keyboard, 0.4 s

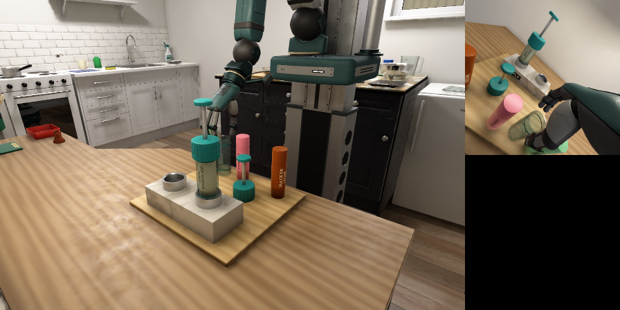R -30 235 716, 0 100 0, -70 0 -71, 57, tips 15 11 125, 23 83 126, 7 83 125. Base. Camera 365, -1 38 92, 100 2 0

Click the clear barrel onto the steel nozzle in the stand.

> f18 x1
